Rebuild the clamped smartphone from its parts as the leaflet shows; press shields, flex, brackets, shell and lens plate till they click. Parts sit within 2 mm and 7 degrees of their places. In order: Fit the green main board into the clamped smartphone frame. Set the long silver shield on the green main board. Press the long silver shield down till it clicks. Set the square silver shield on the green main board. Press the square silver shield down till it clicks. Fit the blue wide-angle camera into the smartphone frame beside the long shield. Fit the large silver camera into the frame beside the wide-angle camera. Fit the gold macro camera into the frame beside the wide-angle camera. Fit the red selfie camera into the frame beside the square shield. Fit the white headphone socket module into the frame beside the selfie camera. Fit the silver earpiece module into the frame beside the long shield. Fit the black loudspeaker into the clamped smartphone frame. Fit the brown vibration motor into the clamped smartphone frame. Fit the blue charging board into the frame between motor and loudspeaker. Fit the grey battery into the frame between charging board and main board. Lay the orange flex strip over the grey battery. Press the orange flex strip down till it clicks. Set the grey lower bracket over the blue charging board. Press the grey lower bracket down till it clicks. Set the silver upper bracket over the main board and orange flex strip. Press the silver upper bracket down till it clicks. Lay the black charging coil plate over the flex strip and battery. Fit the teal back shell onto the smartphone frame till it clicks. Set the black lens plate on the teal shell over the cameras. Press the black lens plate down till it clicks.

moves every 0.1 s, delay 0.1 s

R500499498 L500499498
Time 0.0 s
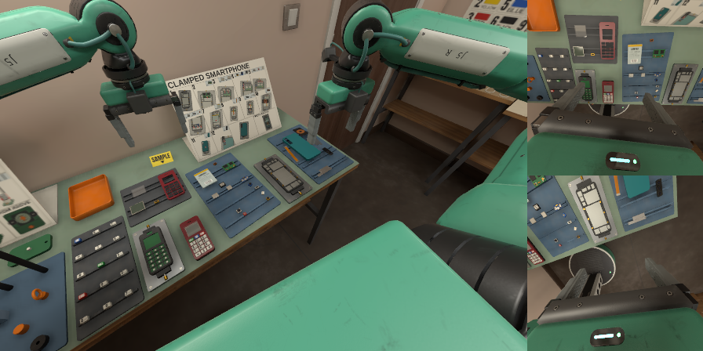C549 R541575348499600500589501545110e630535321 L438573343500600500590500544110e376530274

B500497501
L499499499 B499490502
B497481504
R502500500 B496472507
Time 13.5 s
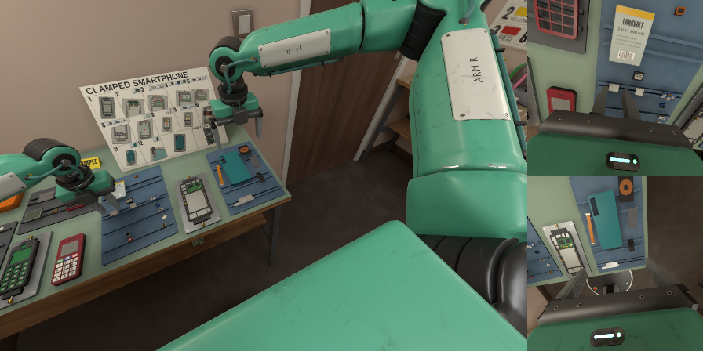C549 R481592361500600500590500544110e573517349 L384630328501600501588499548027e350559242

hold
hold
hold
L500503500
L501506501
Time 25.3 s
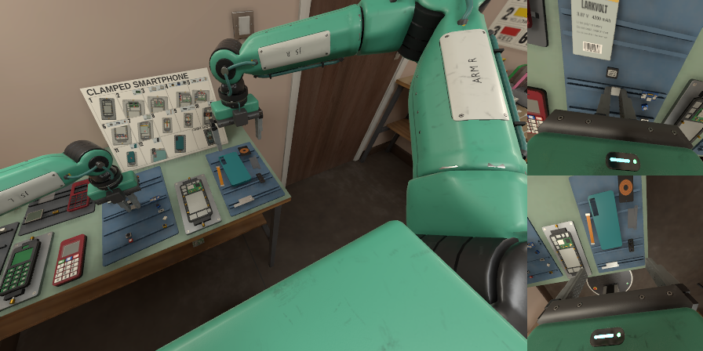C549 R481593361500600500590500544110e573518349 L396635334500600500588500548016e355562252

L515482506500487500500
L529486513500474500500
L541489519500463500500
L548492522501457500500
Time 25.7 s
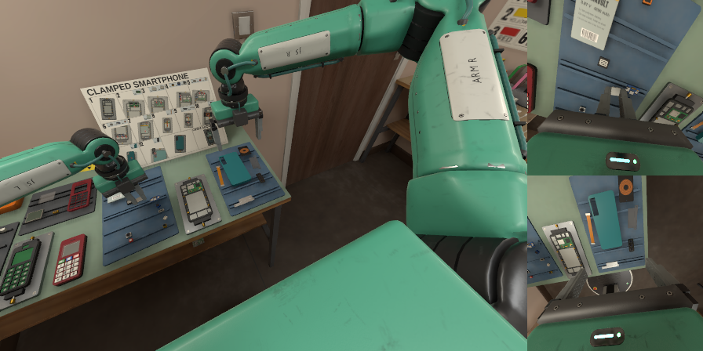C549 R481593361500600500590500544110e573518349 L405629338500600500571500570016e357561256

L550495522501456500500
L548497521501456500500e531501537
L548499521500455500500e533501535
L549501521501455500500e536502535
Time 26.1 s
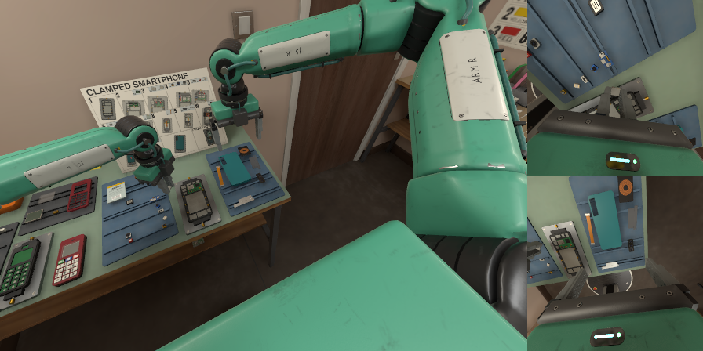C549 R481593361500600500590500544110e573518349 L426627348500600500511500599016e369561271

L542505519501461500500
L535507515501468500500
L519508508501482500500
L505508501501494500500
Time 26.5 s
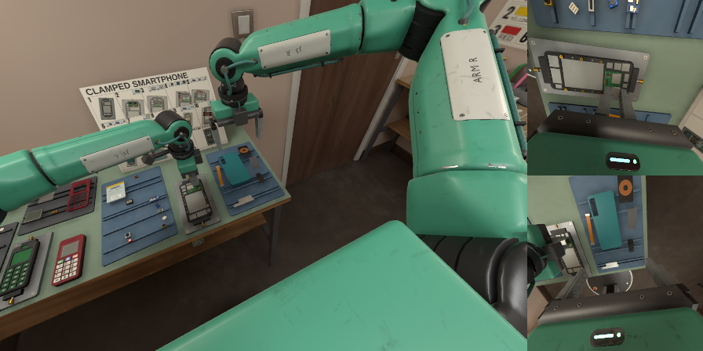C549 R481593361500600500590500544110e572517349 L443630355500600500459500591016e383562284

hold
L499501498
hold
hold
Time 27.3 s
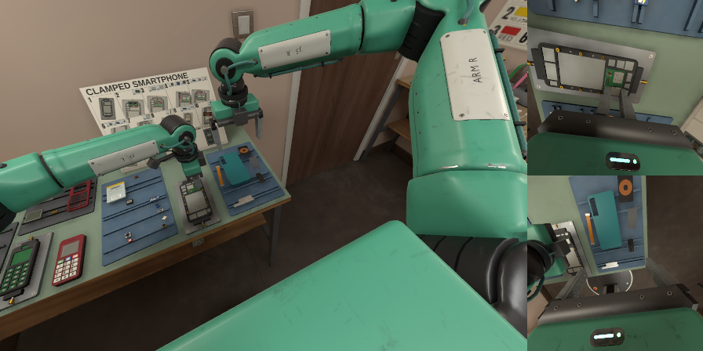C549 R481593361500600500590500544110e573517349 L444633356500600501457499590016e384564285

hold
L499500498
hold
L500500499
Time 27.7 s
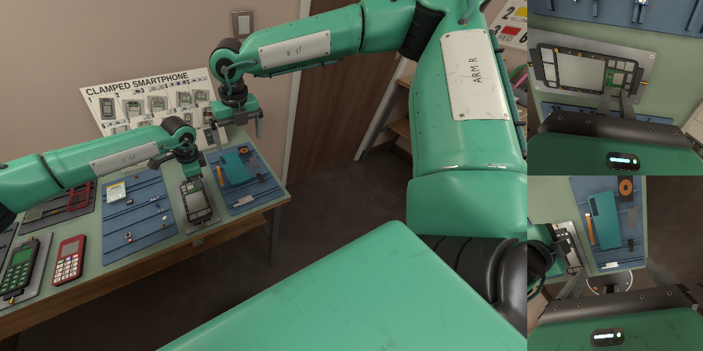C549 R481593361500600500590500544110e573517349 L444633356500600501457499590016e384564285

hold
hold
L500500499500500500510
L500500499500500500503
L500497499
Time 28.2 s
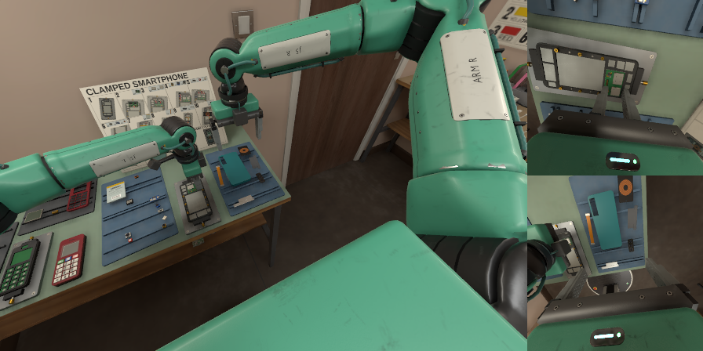C549 R481593361500600500590500544110e573517349 L444633356500600501457499590024e384564285

L500492499
L499491499
L498495498
L498498497
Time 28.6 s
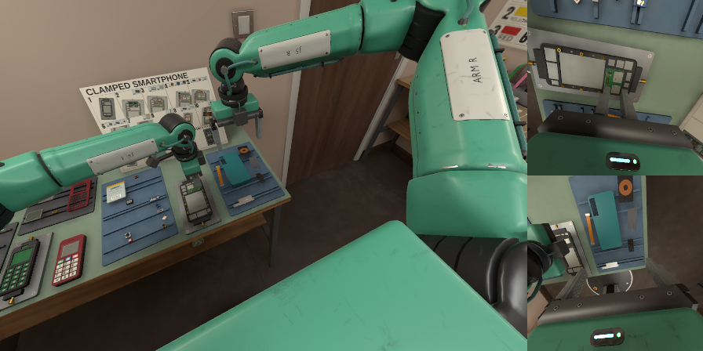C549 R481593361500600500590500544110e573517349 L443631356500600501457499590019e384563285

hold
L499499499
L500499499500500500481
L500499499
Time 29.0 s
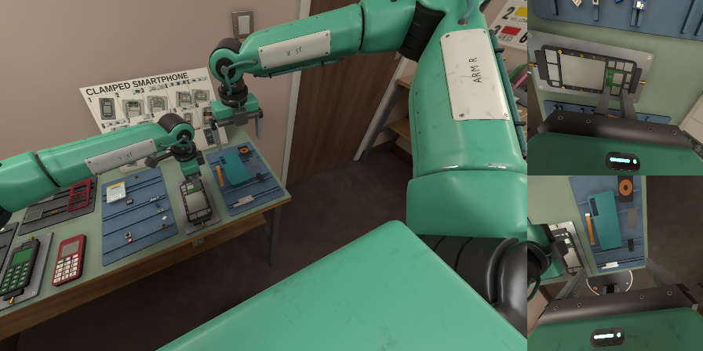C549 R481593361500600500590500544110e573517349 L443631355500600501457499590019e384563285

hold
hold
hold
L500502499
L500504499
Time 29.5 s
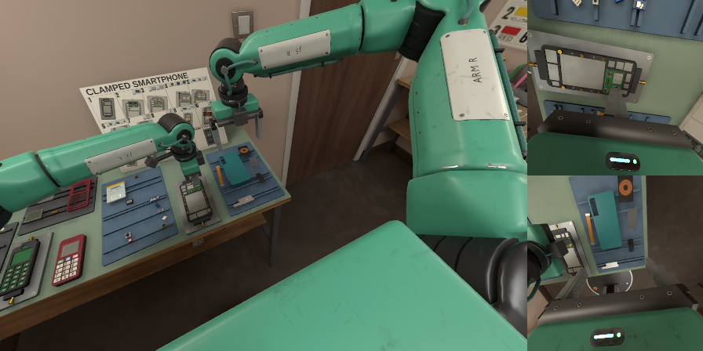C549 R481593361500600500590500544110e573517349 L443631355500600501457499590000e384563285

L499506498
L499506498
L499507498
L499509498
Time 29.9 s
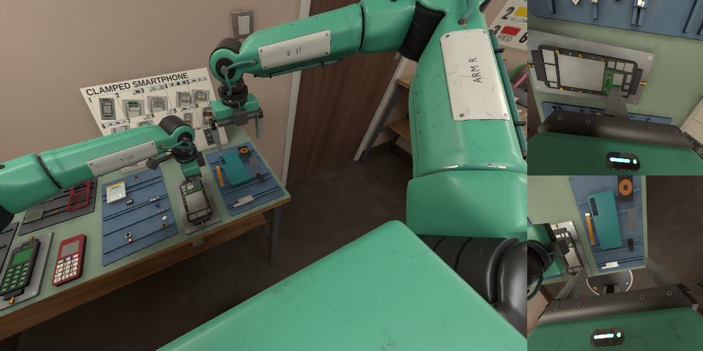C549 R481593361500600500590500544110e572517349 L443633356500600501457499590000e383564285

hold
L499507499
L499503499
L499499498
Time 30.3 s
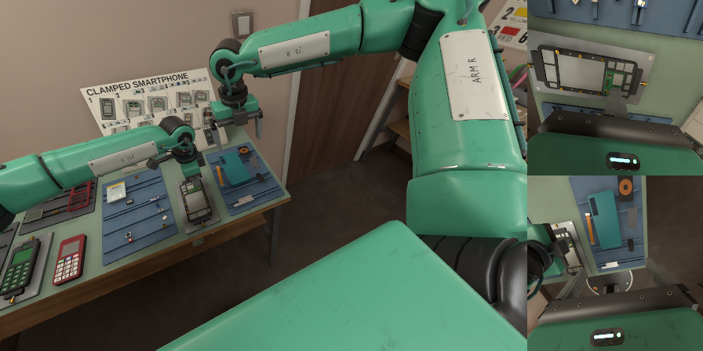C549 R481593361500600500590500544110e572518350 L443633356500600501457499590000e384564285

L499498498
hold
hold
hold
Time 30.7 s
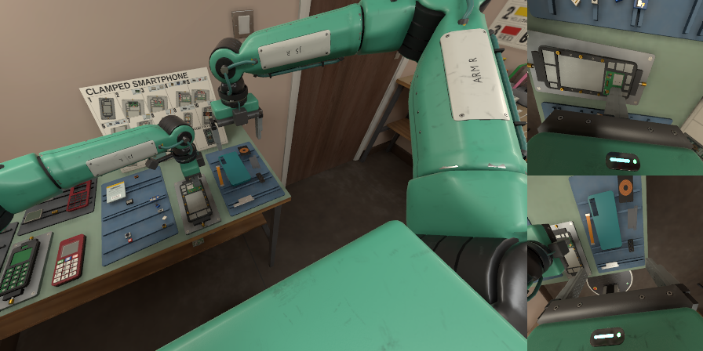C549 R481593361500600500590500544110e573517349 L443632355500600501457499590000e384564284

L500494499
L497489498500498499500
L483486488500492499500
L467486476500486500518
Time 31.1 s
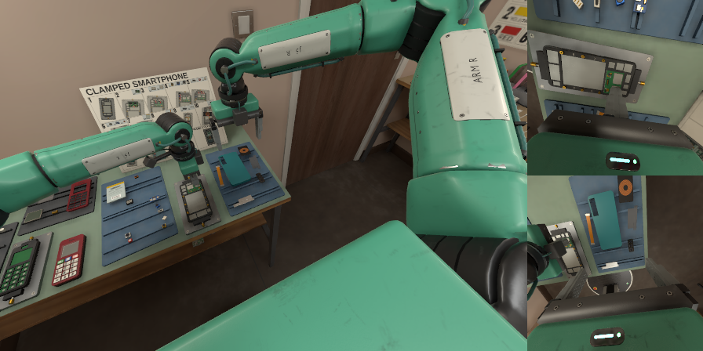C549 R481593361500600500590500544110e572517349 L442630354500600501454500589000e383563284

L453491466500480500500
L447499462500477500500
L451508465500478500500
L460514472499482500500
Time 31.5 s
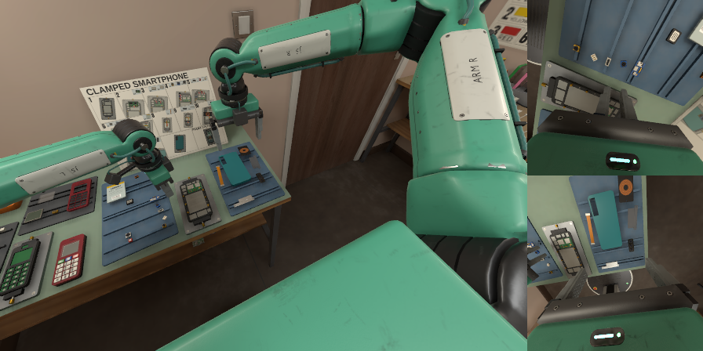C549 R481593361500600500590500544110e573517349 L422628341500600501430499571018e367561269

L478514484499490500500
L493511494
L501506498
hold
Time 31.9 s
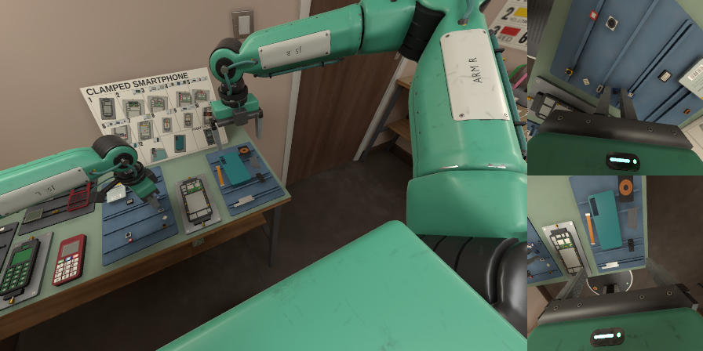C549 R481593361500600500590500544110e573517349 L413633335500600501421500561018e360564260

hold
L500499499
L500500500
L499503500500501500500
L499506499500503500500
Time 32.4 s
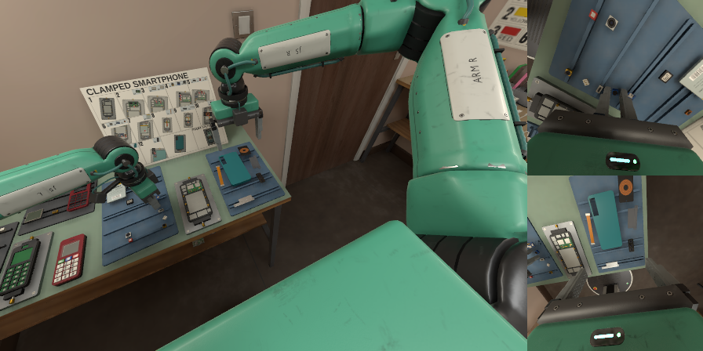C549 R481593361500600500590500544110e573517349 L413634335500600500422500562018e360564260

L500506499
L500504499500501500500
hold
hold
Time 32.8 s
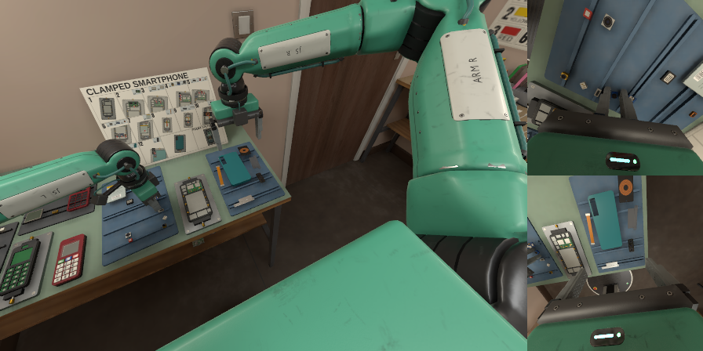C549 R481593361500600500590500544110e573517349 L413636335500600500423500564018e360565260

L501500500500500500490
hold
L500499499
hold
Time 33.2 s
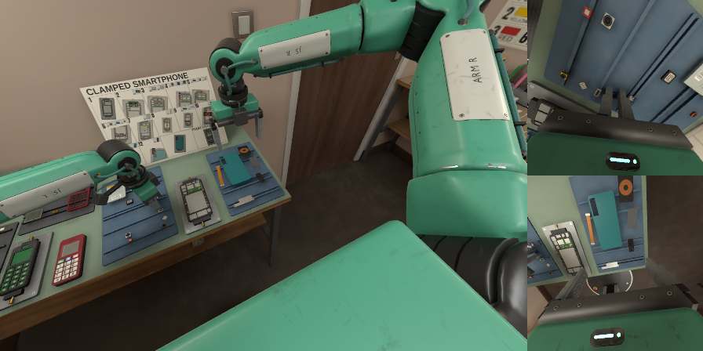C549 R481593361500600500590500544110e573517349 L413637335500600500423500564011e360565260

L500499499
L501500499
L501501499
L500501499
hold
L500501499
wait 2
L500488499
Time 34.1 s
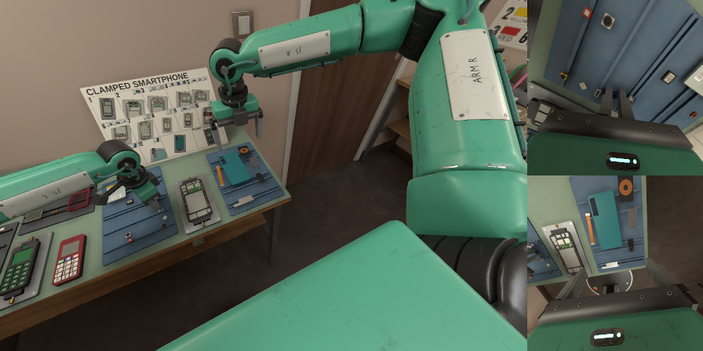C549 R481593361500600500590500544110e573517349 L413637335500600500423500564011e360565260

L502477501500501500500
L511476507500507500500e507488511
L521483515500514500500e514490520
L528490522500518500500
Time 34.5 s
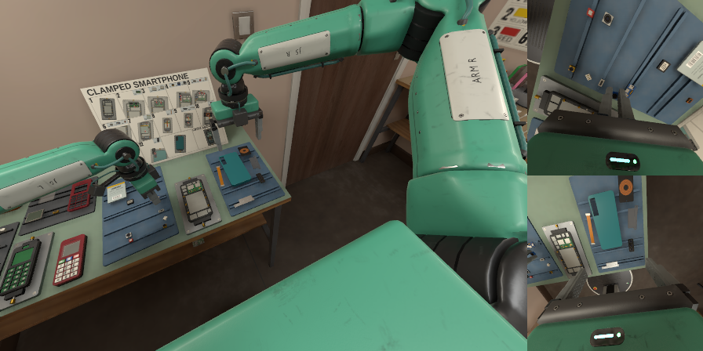C549 R481593361500600500590500544110e573518350 L417629339500600500430500572011e363561264

L532495526500521500500
L530501524501520500500
L525506518501516500500
L514508509501509500500
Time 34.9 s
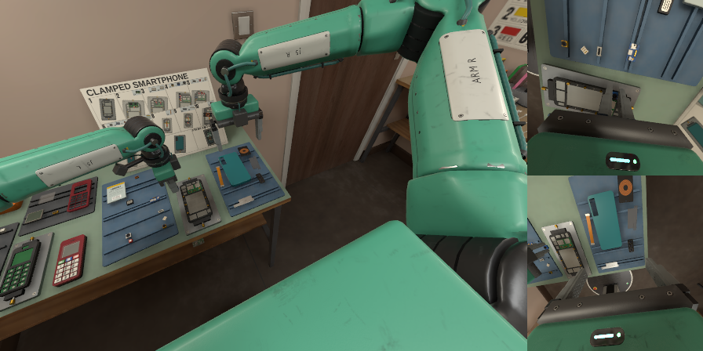C549 R481593361500600500590500544110e572518349 L430629349500600500454500589011e373562276

L504507502501503500500
L500504499
hold
hold
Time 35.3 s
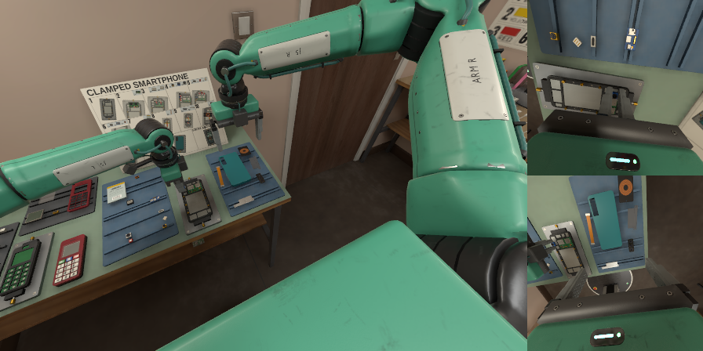C549 R481593361500600500590500544110e573518349 L431632350500600501456499590011e374563277

L500502499
L500505499
L500505499
L499504499
L500503499
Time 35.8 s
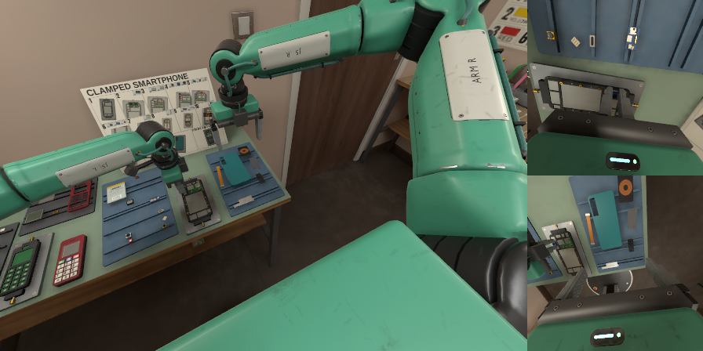C549 R481593361500600500590500544110e573518349 L431633350500600501456500590011e374564277

L500503499
L500501499
hold
hold
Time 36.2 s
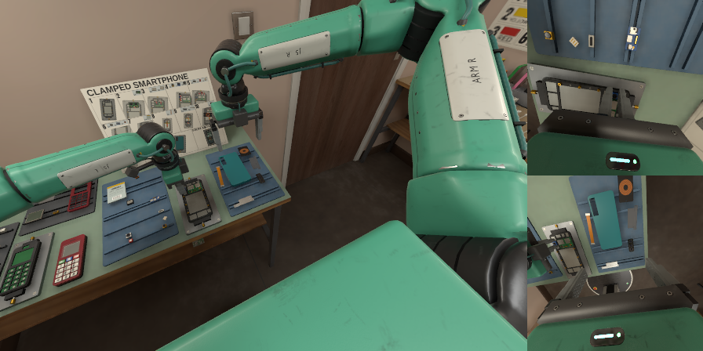C549 R481593361500600500590500544110e573518349 L431634350500600501456499590011e374565277

L500499499
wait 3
L500499499500500500510
L500499499500500500503
L500497499
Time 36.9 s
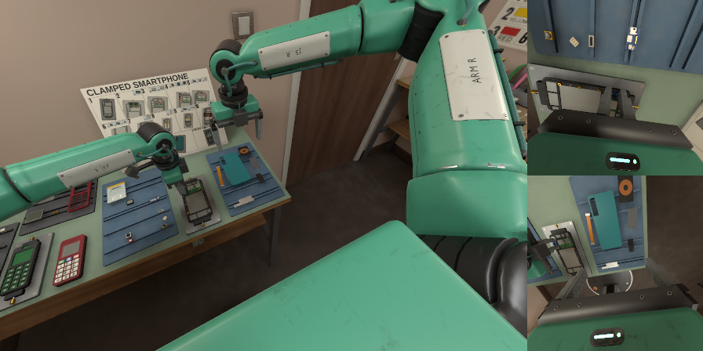C549 R481593361500600500590500544110e573518349 L431634350500600500456500590021e374565277

L500490499
L497485494500505500500
L488485484500517500500
L479488473500529500506
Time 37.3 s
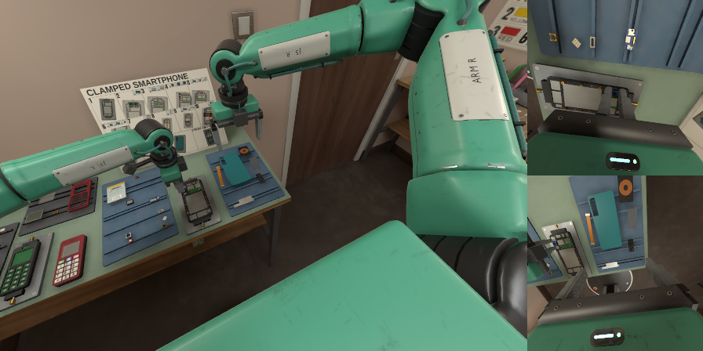C549 R481593361500600500590500544110e573518349 L431631349500600500459500591014e373563276

L473492466500538500500
L470495462500543500500
L468498460499544500500
L469501460499544500500
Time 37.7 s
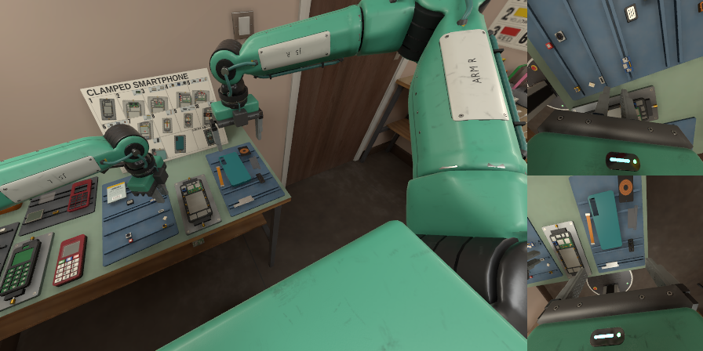C549 R481593361500600500590500544110e573518349 L418627333500600501520499598020e359560259

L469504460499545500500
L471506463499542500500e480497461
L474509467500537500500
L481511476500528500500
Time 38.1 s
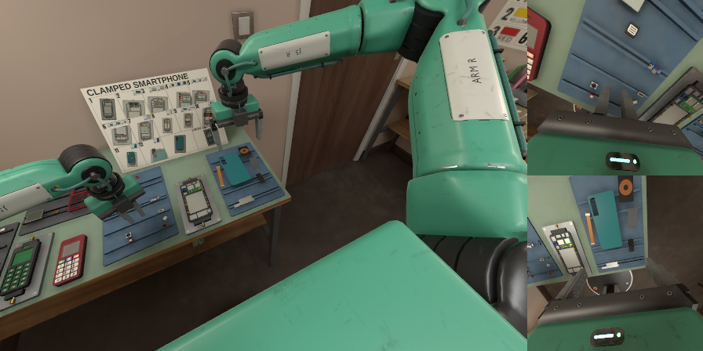C549 R481593361500600500590500544110e573518349 L406629319500600501571500570020e351559245

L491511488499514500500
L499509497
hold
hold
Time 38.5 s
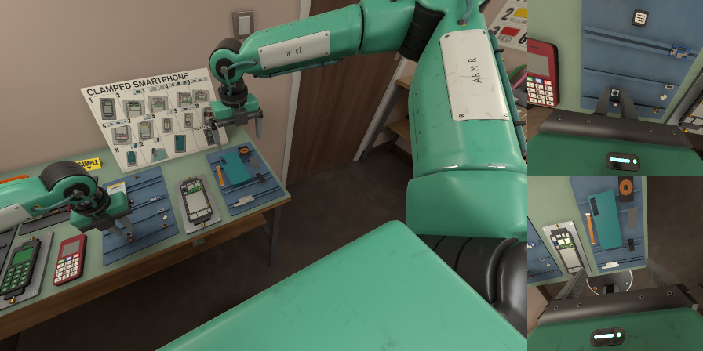C549 R481593361500600500590500544110e573518349 L401633313500600500587499550020e349561237

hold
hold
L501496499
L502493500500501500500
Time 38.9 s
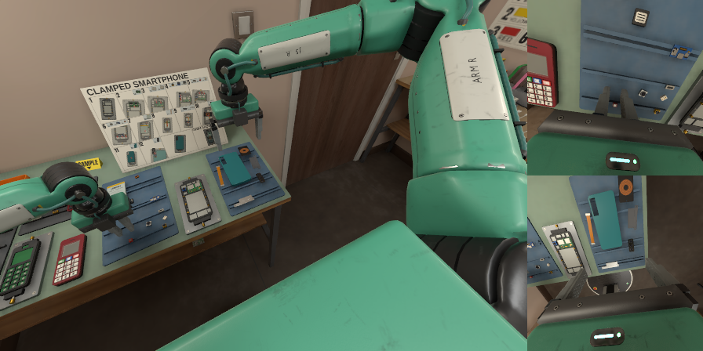C549 R481593361500600500590500544110e573518349 L401634313500600500587500550020e349561238

L508489506500506500500
L516488512500512500500
L520496515501515500500
L519505514501514500500
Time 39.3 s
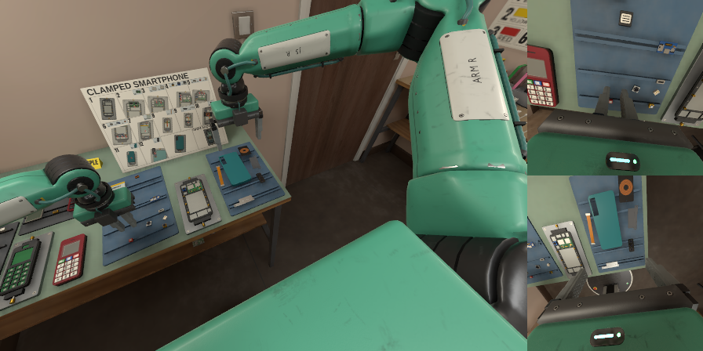C549 R481593361500600500590500544110e573517350 L404630315500600500591500542020e350559241

L511509508500509501500
L503509502
L501506499
hold
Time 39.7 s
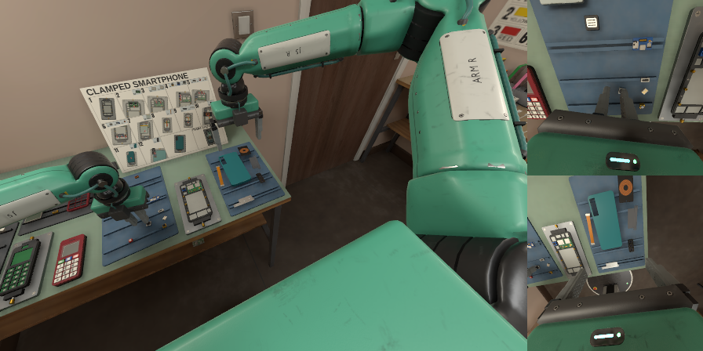C549 R481593361500600500590500544110e573517349 L409633319499600500596500528020e353561247

hold
hold
L500496499
L501493500
L507493504500499500500
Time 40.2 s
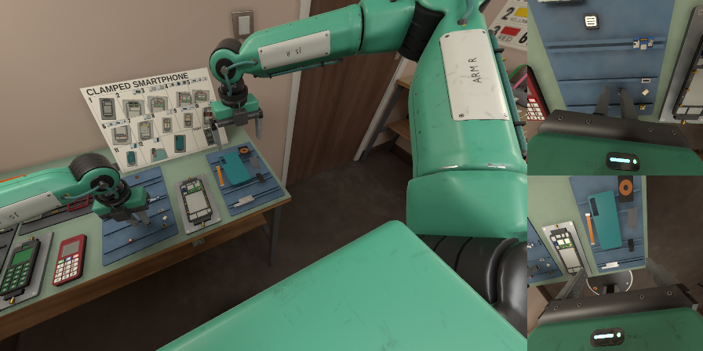C549 R481593361500600500590500544110e573517349 L409633319500600500596500529020e353561247

L513495507
L510501505
L504507501
L500506499
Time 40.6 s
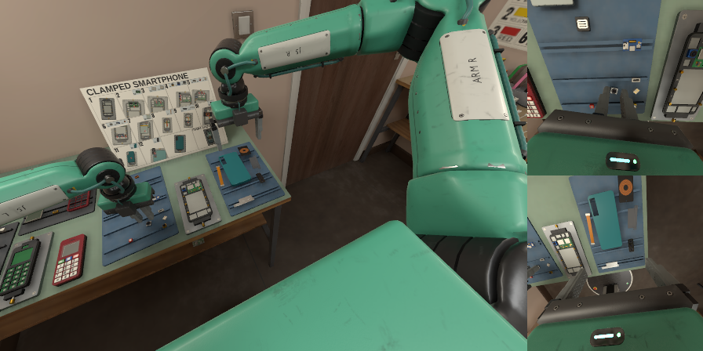C549 R481593361500600500590500544110e572517349 L413633322500600500596500529020e354562251

hold
hold
hold
L499503499
L498507499501501499500
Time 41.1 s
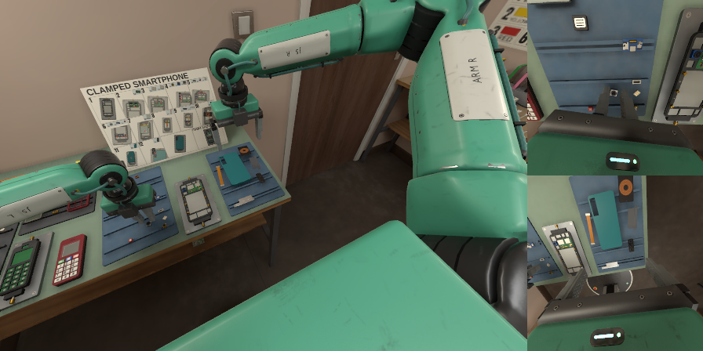C549 R481593361500600500590500544110e573517349 L413634322500600500596500529020e355562251

L499506499
L500504498
hold
hold
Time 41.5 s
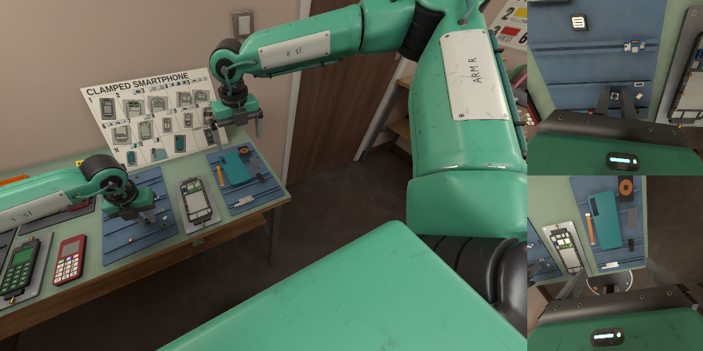C549 R481593361500600500590500544110e573517349 L412636322501600501596499528020e354564250

L500499500500500501489
hold
hold
hold
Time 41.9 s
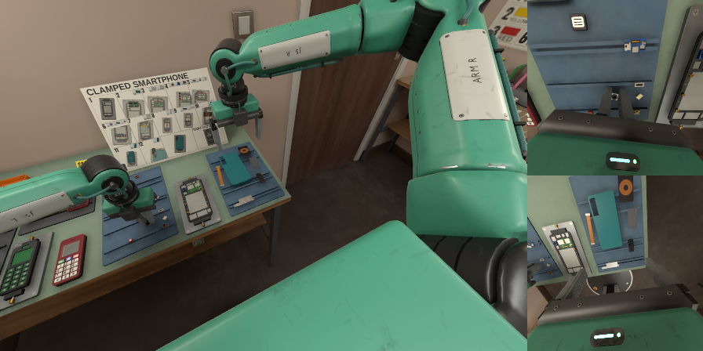C549 R481593361500600500590500544110e573517349 L412637322500600501596500528013e354564251

hold
L501500499500500500496
L501502499500500500504
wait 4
L500488499e500491501
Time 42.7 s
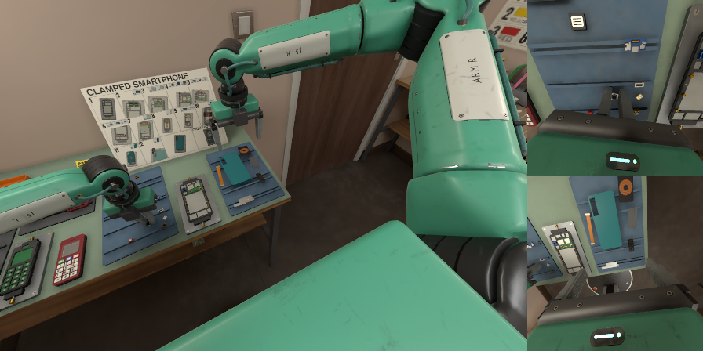C549 R481593361500600500590500544110e573518349 L412637322500600501596500529013e354564251

L501477501
L507477513500498500500
L515484526500496500500
L520490536500495500500
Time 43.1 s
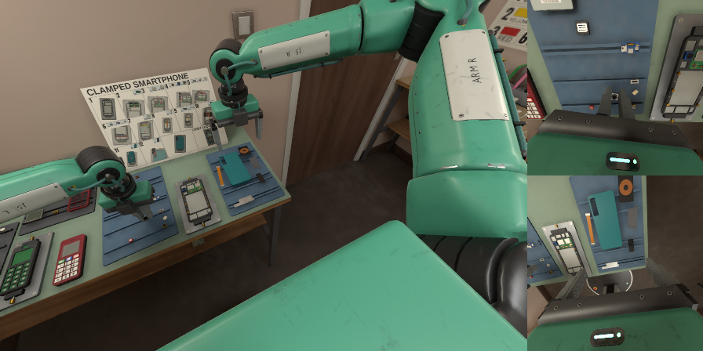C549 R481593361500600500590500544110e573518350 L414629326500600501595500531013e357559257

L523494542500494500500
L524497544500494500500
L524499542501494500500
L521503538501495500500
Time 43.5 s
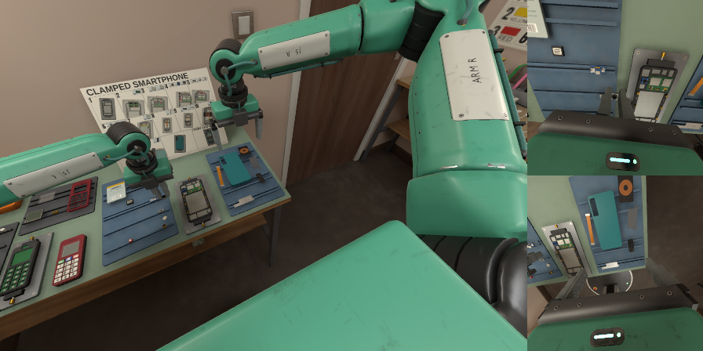C549 R481593361500600500590500544110e573517349 L424627344500600500592500539013e370560273

L516507530501496500500
L509508517
L502508504501499500500
hold
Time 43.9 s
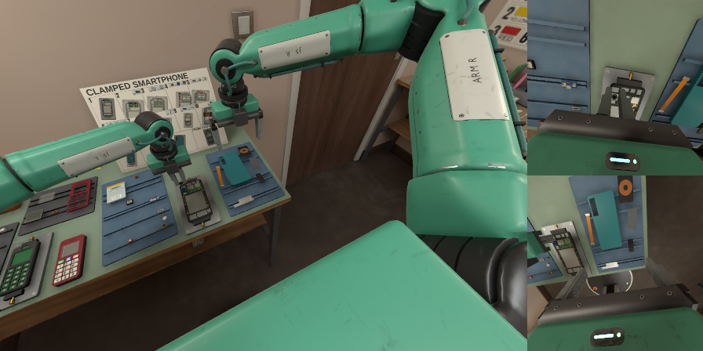C549 R481593361500600500590500544110e572517349 L430630355500600500590500543013e377562279

L499501498
hold
hold
hold
hold
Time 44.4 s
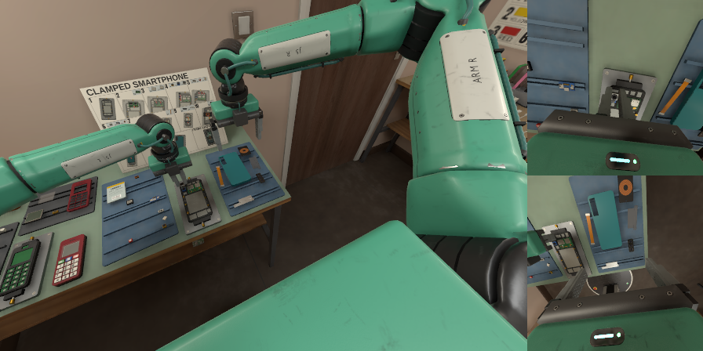C549 R481593361500600500590500544110e573517349 L430631355500600500590500544013e377563279

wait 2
L500502499
L500504499
L500505499
L499504499
L499503499
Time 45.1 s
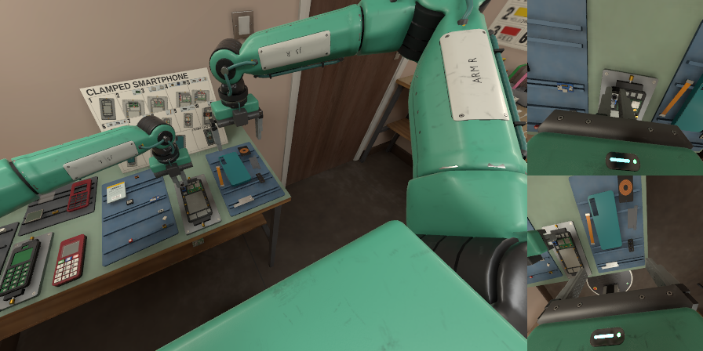C549 R481593361500600500590500544110e573517349 L430633355500600500590500544013e377564279

L500502499
L500501499
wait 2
L500499499
hold
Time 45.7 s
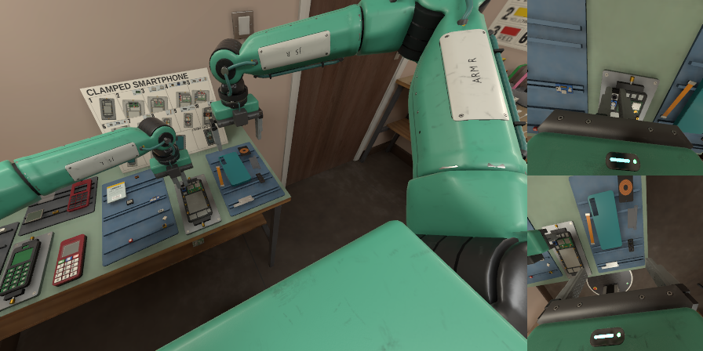C549 R481593361500600500590500544110e573517349 L430634355500600500590500544013e377564279

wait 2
L500499499500500500510
L500499499500500500503
L500497499
L500490499
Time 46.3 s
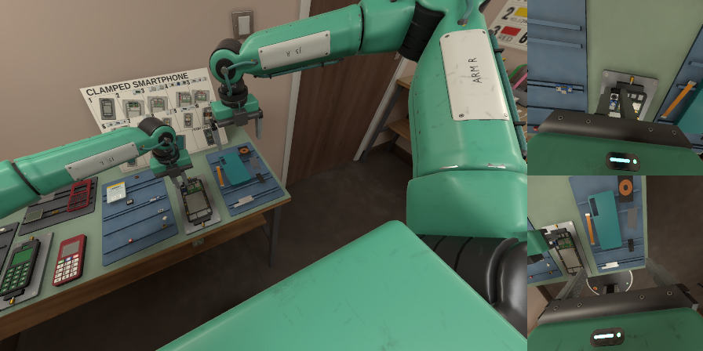C549 R481593361500600500590500544110e573517349 L430634355500600500590500544016e377564279

L499485493499500500500
L499485478496499498500
L498488464493498496500
L496491454490498494500
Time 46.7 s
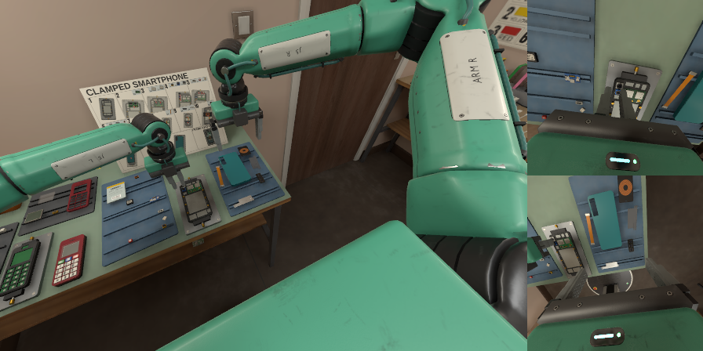C549 R481593361500600500590500544110e572517349 L429629349502600496590500545016e375562277

L495494447488498493500
L496498445487499493500
L497502449488499494500
L497505455489498495500
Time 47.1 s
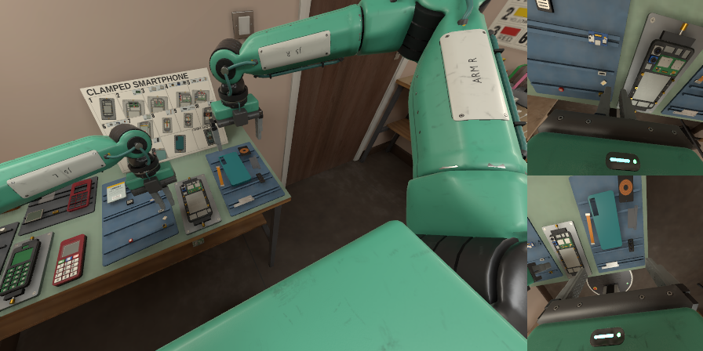C549 R481593361500600500590500544110e573518349 L428627328512597480588499547016e365563267

L498508465491499496500
L499510482
L500509495
hold
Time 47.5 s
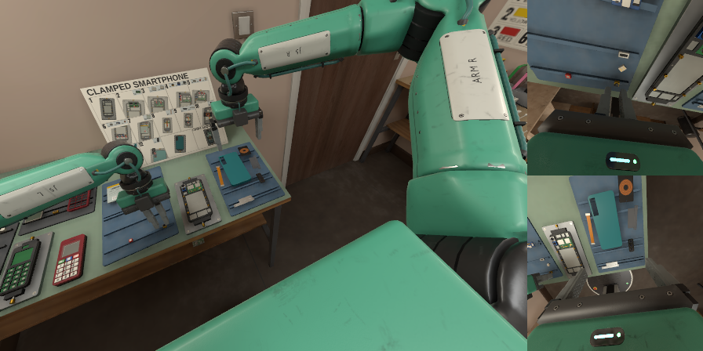C549 R481593361500600500590500544110e573518349 L427631316516594471588500548016e360567260

hold
hold
L500502499500499500500e502499503
L501505500
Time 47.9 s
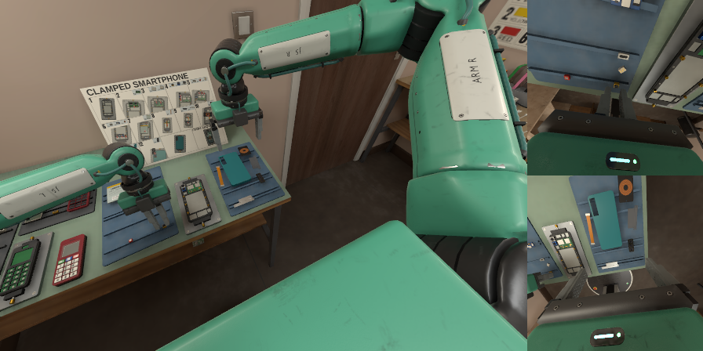C549 R481593361500600500590500544110e573518349 L427632316517594470588500548016e360567260

L501505500
L500504499
L500502499
hold
